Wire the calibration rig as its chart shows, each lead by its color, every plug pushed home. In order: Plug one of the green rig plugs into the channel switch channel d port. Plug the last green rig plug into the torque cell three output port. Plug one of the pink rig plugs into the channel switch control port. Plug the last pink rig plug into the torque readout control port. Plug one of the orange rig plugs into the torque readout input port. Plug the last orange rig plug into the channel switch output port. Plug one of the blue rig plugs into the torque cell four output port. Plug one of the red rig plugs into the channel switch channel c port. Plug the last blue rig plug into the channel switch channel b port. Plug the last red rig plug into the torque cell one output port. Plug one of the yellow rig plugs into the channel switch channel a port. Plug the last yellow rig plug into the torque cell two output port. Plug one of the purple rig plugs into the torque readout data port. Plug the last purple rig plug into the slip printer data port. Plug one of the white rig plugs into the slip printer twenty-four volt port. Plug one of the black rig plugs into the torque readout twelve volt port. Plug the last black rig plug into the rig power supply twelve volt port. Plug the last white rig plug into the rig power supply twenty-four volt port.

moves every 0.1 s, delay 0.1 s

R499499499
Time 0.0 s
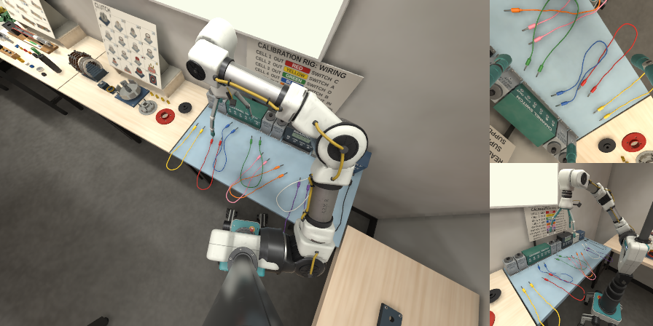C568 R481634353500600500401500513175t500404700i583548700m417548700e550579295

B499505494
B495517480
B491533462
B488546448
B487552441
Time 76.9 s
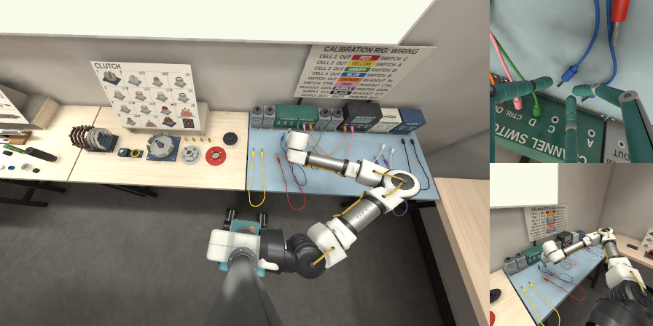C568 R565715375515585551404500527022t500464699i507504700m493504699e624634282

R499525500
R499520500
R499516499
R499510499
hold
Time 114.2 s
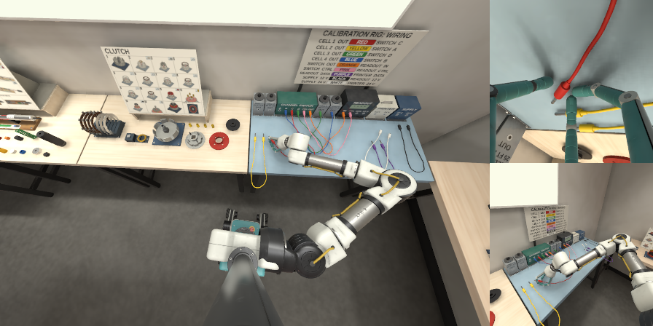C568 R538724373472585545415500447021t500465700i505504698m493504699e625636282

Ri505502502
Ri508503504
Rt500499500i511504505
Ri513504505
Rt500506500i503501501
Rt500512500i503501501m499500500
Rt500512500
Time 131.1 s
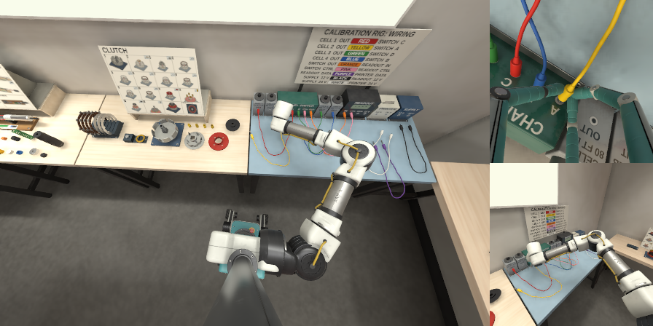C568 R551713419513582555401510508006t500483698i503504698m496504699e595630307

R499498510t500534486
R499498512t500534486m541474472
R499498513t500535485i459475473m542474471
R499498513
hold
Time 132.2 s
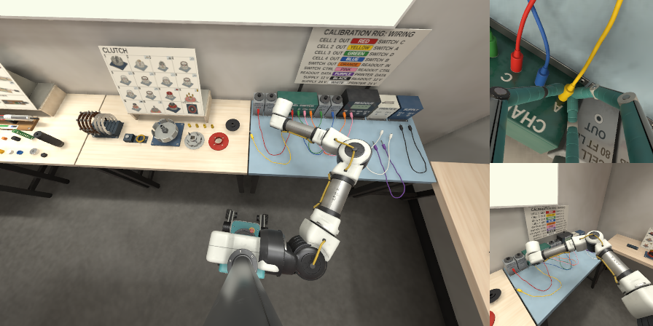C568 R551713422513582555401510508005t500483698i503504698m497504699e593630309

hold
hold
Rt500504497i491492496m513491493
Rt500487500i505500502m496500500
Rt500488499
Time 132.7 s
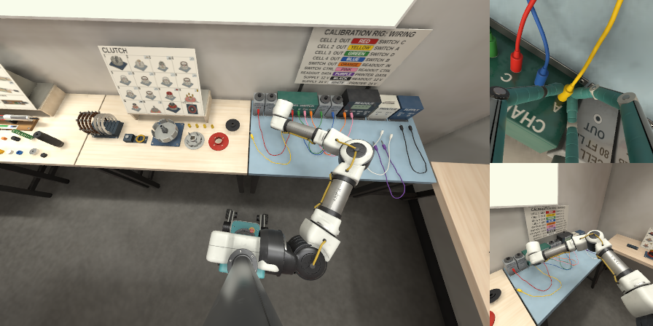C568 R551713421512582556401510507007t500480698i504503698m496503699e594629308

Rt500487500
R500499498t500489501
Rt500496501
Rt500501501
R499499499t500504501
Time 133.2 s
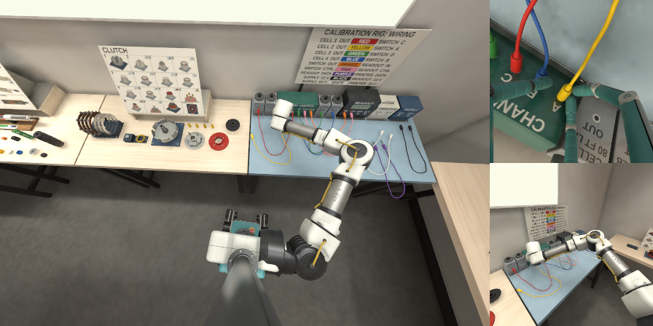C568 R551712421513582556401510507022t500464698i507504700m492504699e594629308

Rt500502500
Ri500500499
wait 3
R496491494
R492483489
R483476480499498500500t500499500
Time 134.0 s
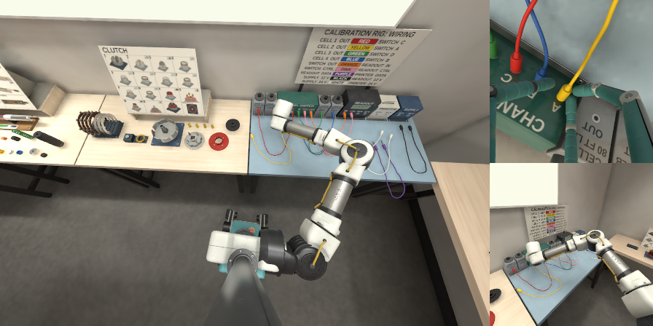C568 R550712420513582556401510507021t500467698i507504699m492504699e594629308

R474476472499495501500t500498501
R465480465498492502500t500498501
R459485461499491502500e507487491
R454490459498491502500e503489495
R453495458498491502500t500499500e499491497
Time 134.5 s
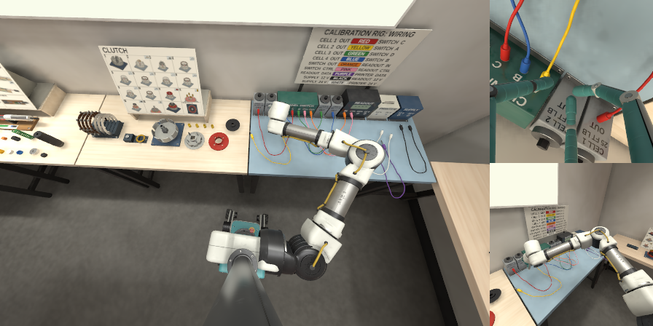C568 R539704409507583556400508499022t500465699i507504699m492504699e597624305

R452498459498491503500e499496499
R452501459498492503500e497498501
R452502460499491503500e495498502
R452506460498491503500e494501504
R455511463498491503500
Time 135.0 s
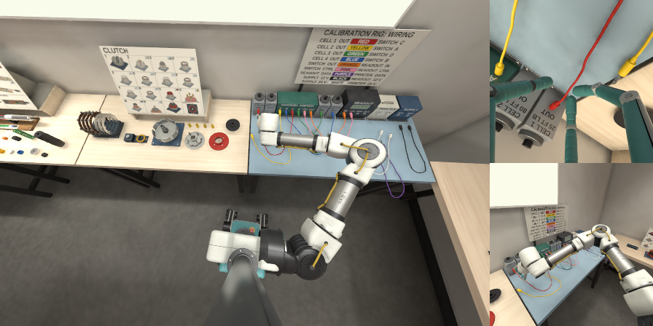C568 R520704393497584555401505488023t500464699i507504699m492504699e596621305

R461515467498491502500
R471518475499491502500
R481519483499492502500
R490514490499494502500
hold
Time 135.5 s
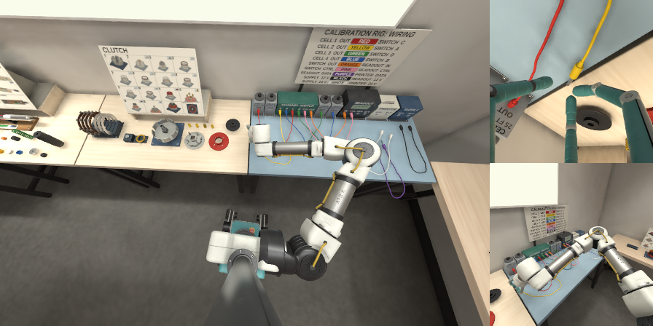C568 R507710382489585552403502476023t500464699i507504699m492504699e595624306

hold
R499500499
hold
hold
hold
R499510498500497500500
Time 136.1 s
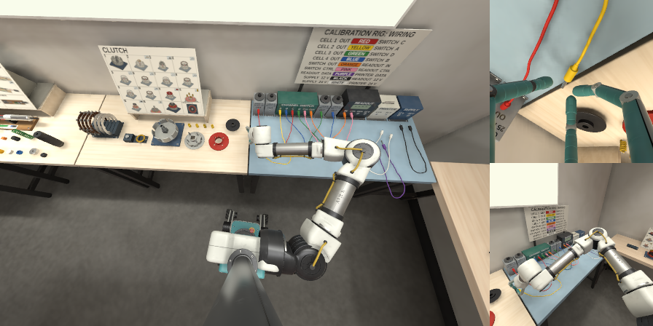C568 R506712381487585551403501474023t500464699i507504699m492504699e595625306

R499520498500494501500
R500526498
R500524499500496501500
R499518498500498500500e501512502
R498513498e499507502
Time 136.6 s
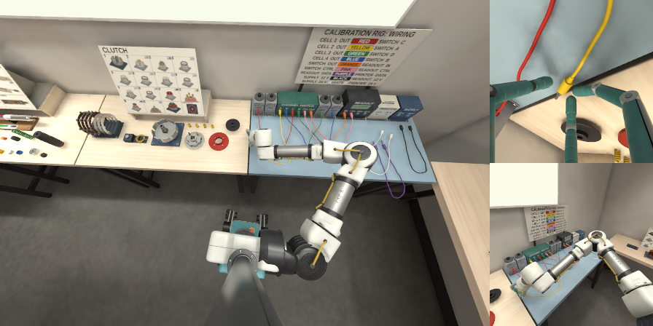C568 R506720381483585550405500469023t500464699i507504699m492504699e597630307

R498508499
R499504499i501500501
Ri504501503
Ri507502504
Rt500500501i509502505
Ri512503505
Rt500505500i504501501
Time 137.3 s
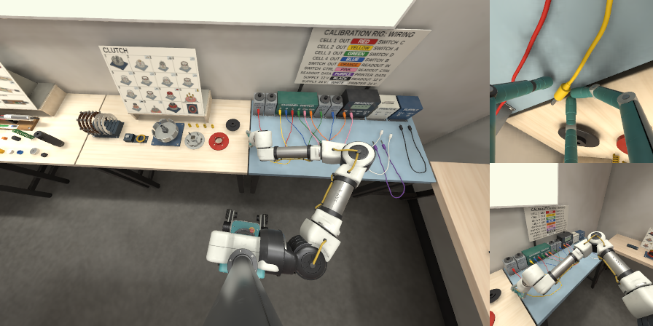C568 R506722381483585550405500468020t500464700i504503699m492504699e597632308

Rt500511500
Rt500513500
Rt500512500
R498502499t500513500
Rt500513500
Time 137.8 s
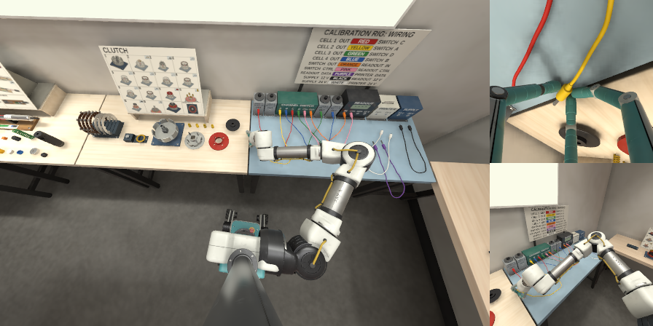C568 R506722381483585551405500468012t500478700i504504698m492504699e597632308

Rt500506498i495495498m508496497
Rt500517492i477484488m525485487
Rt500528486i464476477m537477477
Rt500531487i464478477m537478477
R499496498t500533486i462476475m539477475
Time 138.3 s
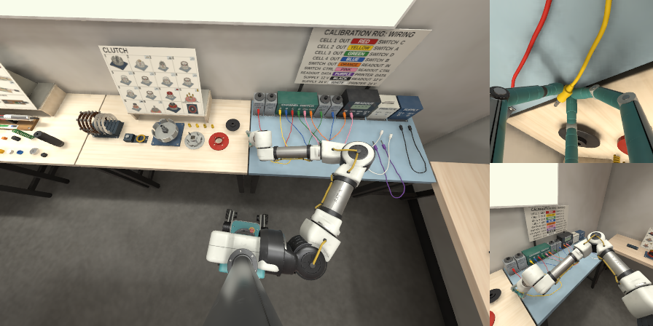C568 R506722381483585550405500468006t500482698i502503698m495503698e597632308

R499487499t500534486i462476474m540476474
R501475502500502500500
R505461507500504499500t500526490i470480481m533480481
R512457514500507498500t500523492i474482485m529482484
R522457524500509497500e498473493
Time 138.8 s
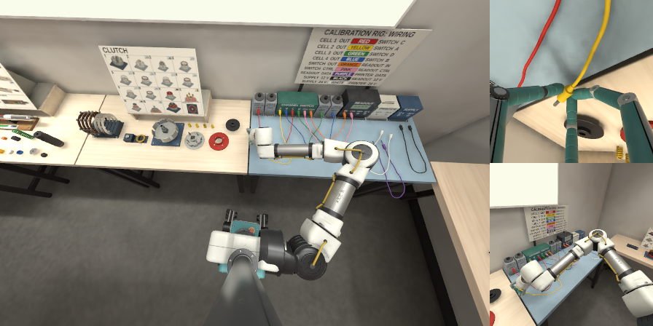C568 R507715382485585551404500471006t500483698i502504698m495504698e597629306

R531465533500510496500i473482484e498480495
R539476541501510496500e498488497
R542488545501510496500e499497500
R544498547501510496500e498502503
R541506545501510496500
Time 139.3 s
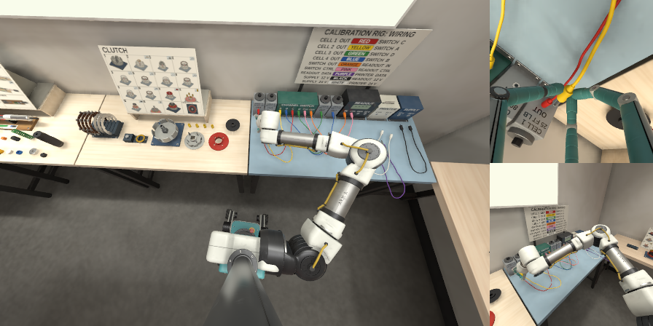C568 R521704396495585552402505483006t500482698i502504698m495504698e596621304

R535515542501509496500
R526520534501509497500
R516523525501510497500
R507518514501508497500
R502511506
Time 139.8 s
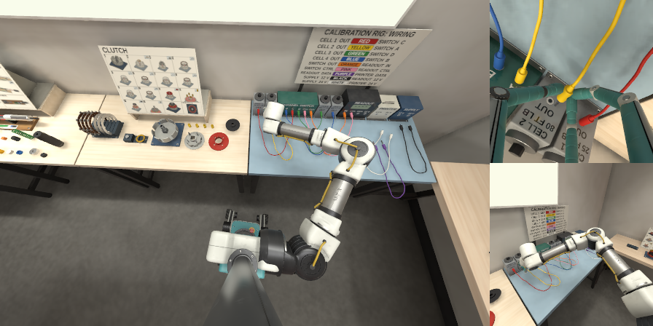C568 R534711411505585552400509496006t500482698i502504698m495504698e592625308

R499504502
hold
hold
hold
R499499499501501500500
R498499501501503500500
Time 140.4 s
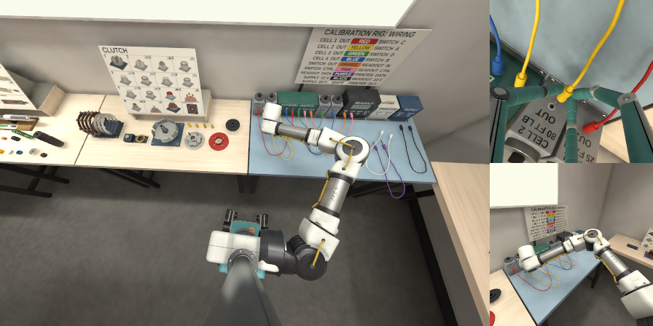C568 R534713412508585553401511499006t500482698i502504698m495504698e590627310

R498499503501505500500
R498498505
R498498506501503500500
R499498506
R499498506
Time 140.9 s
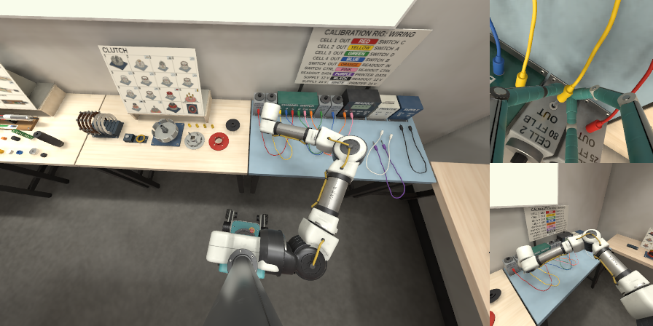C568 R534713414511584553401510504006t500482698i502504698m495504698e588628311

R499498507
R499498507e494500503
R499498507
R499498507
R499498506
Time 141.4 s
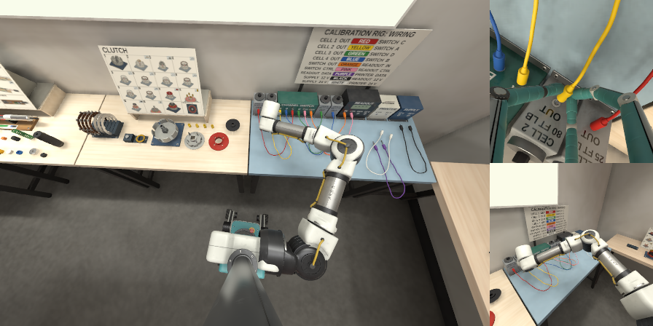C568 R534713417511584553401510504006t500482698i502504698m495504698e586628312

R500499508t500527490i469479481m533480481
R500499509t500530487i465477477m536478477
R500499509t500534486i461475474m540476474
R500499508
R500498509
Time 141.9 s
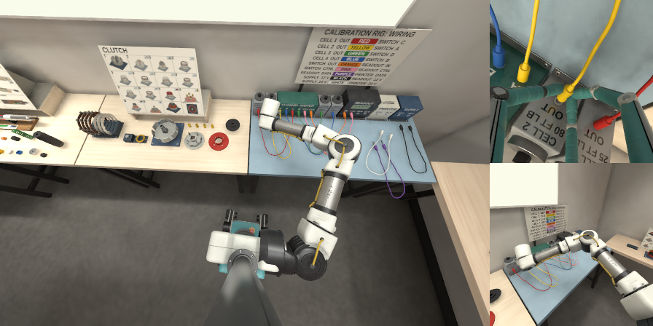C568 R535713419511584553401510504005t500483698i503504698m496503698e584628313

R499498511
R499498512
R499499512m539476474
R499498511
hold
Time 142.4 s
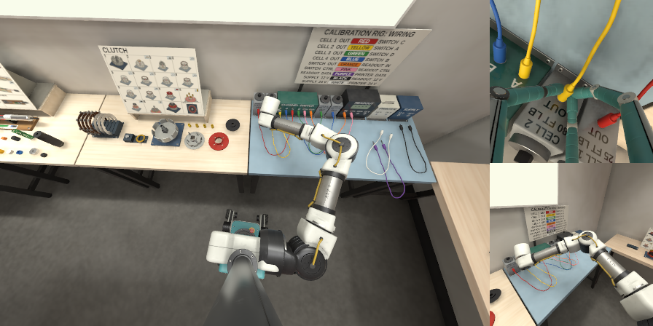C568 R535713422511584553401510505005t500483698i503504698m497503698e582629314

hold
hold
hold
R499498500t500534486
R498498494
R498498493
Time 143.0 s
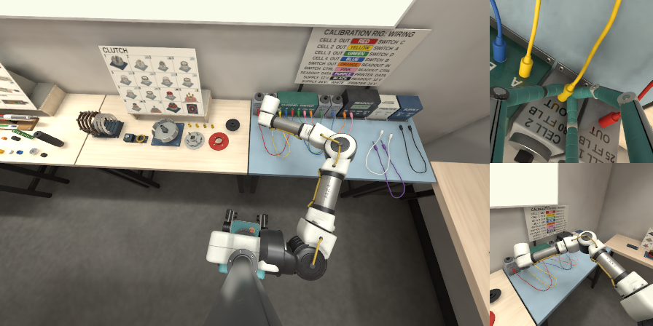C568 R535713423511584553401510505005t500483698i504504698m497503698e582630315

hold
hold
hold
hold
R498498496t500486500i505501501m497501501
Rt500487500
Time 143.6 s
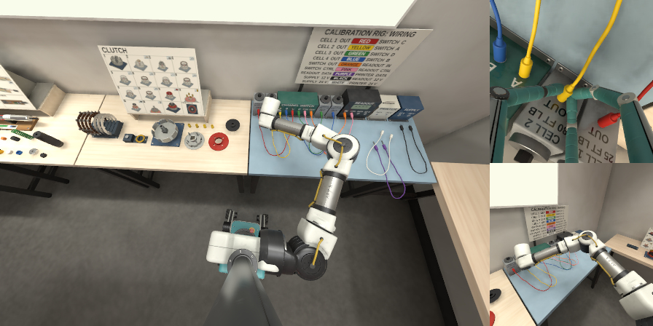C568 R535713421511584554401510504005t500483698i503504698m496503698e584629313

Rt500487500
Rt500487501i502501501
Rt500494502
Rt500498501
hold
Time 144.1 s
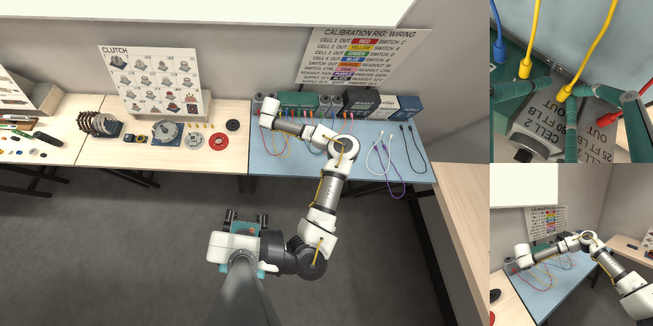C568 R535712421511584554401510504023t500463699i508505699m493504699e584629313

hold
Rt500501500
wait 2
R503492492
R509486483
R519481472500499500500e530484480
R529481463500498501500m499499500e542484472
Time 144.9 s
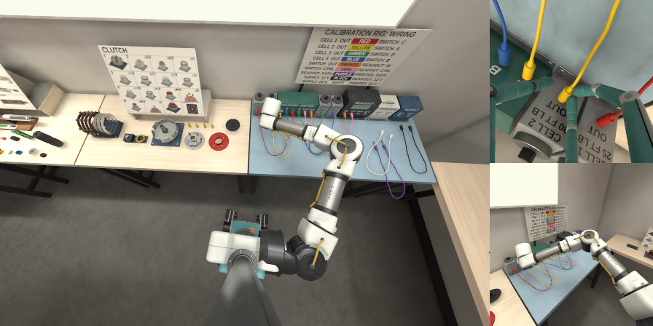C568 R536710418511584554401510504023t500465699i507505700m493505699e586628312

R539484456499497502500i500498500m500499500e552486464
R544487451499496502500i500499500e557491457
R547490449499496502500t500499501
R548491448499496502500
R548492448499497502500
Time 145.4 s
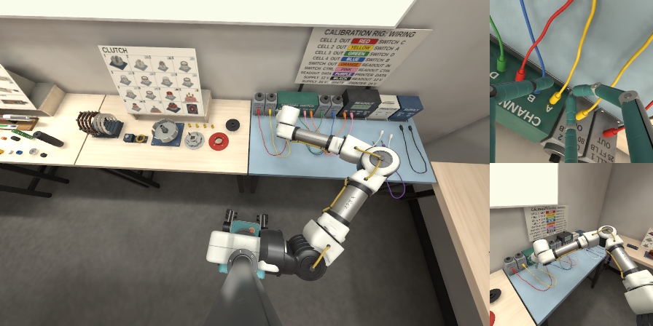C568 R552705401507584554400508500022t500464699i508504700m493504699e606622298

R548493448499497502500e552506441
R549495448499497502500e547508439
R549496449499496502500
R550497449499496502500
R549497449499496502500
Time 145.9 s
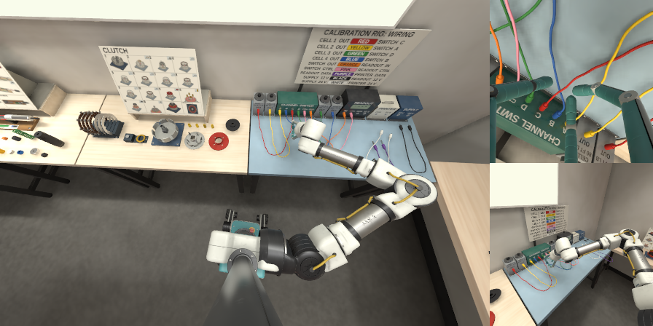C568 R572704382501584554400505495023t500464700i508504700m493504699e626625275

R549497449499497502500
R549498449499497502500e528534427
R547498452499497502500
R543499456499496501500
R536498464499496501500
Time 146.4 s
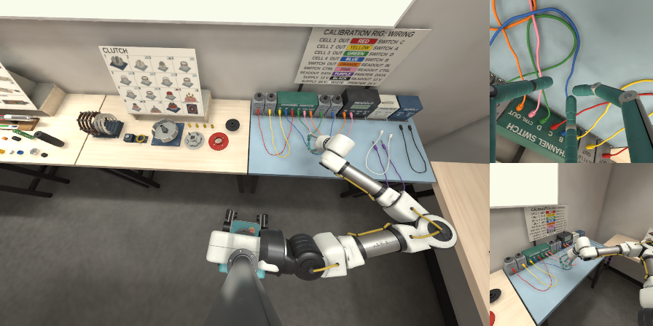C568 R591703362496585553400502490023t500464700i508504700m493504699e639636247

R528498471499497501500
R516498482500498501500
hold
hold
hold
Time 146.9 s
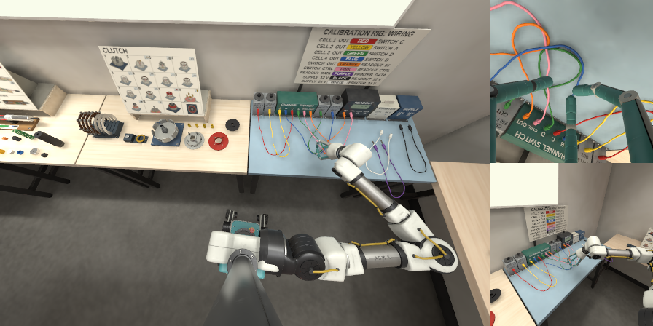C568 R600703353493585553401500487023t500464700i508504700m493504699e641644231

hold
B500498500
B502492500
R500499499 B505482499
B508471499
B510462499
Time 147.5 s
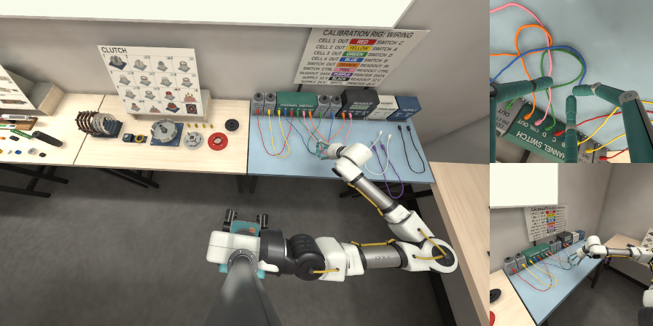C568 R602702353494585553401501487023t500464700i508504700m493504699e644644231

B512454499
B514447498
B516442498
B517438498
B518436498
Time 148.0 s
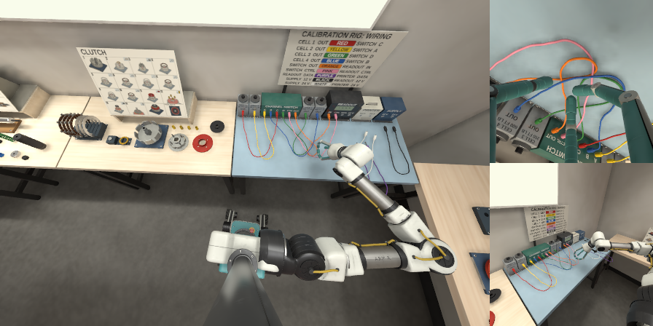C568 R602703353493585552401500487023t500464700i508504700m493504699e643644230

B518434498
B518434498
B517436498
B516440498
B515444498
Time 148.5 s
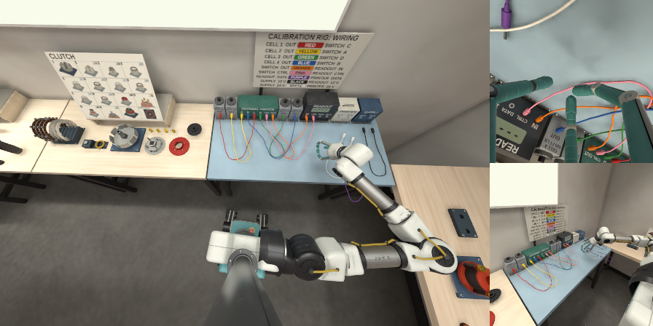C568 R600703353493585553401500487023t500464700i508504700m493504699e641644230

B514450498
B512458498
B509466499
B507475499
B504485500
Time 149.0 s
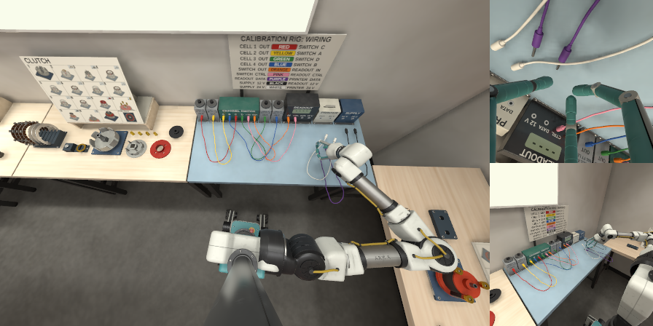C568 R598703353493585552401500487023t500464700i508504700m493504699e639644231

hold
hold
hold
hold
hold
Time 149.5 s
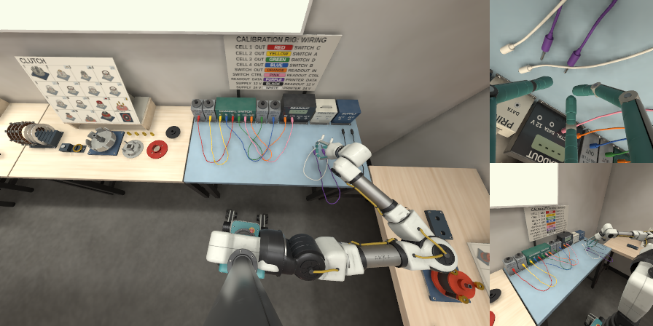C568 R598702353493585553401501486023t500464700i508504700m493504699e640644232

hold
hold
hold
hold
R499507499
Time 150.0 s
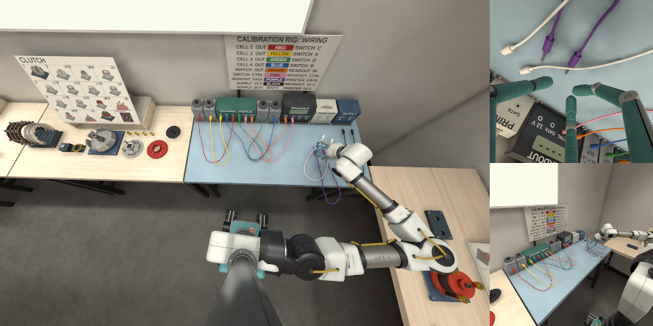C568 R600703353493585552401500487023t500464700i508504700m493504699e641644231

R499515499
R500527499
R500532499500499500500
R500533499
R499530499
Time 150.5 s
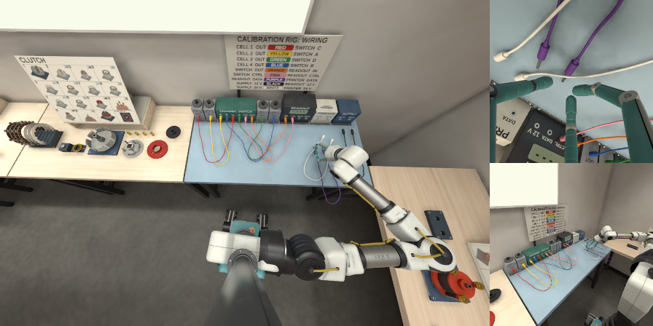C568 R600710353493585552401500486023t500464700i508504700m493504699e641645231

R499525499
R499521499
R499517499
R499513499
R499508499
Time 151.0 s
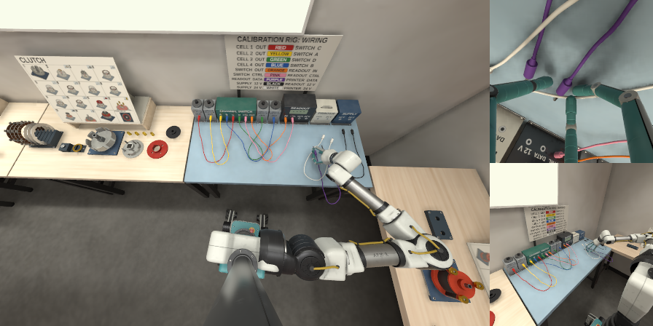C568 R600720353493585552401500486023t500464700i508504700m493504699e641647231

hold
Ri505502502
R499502499500500500500i508503503
Rt500501499i511504504
Ri513505505
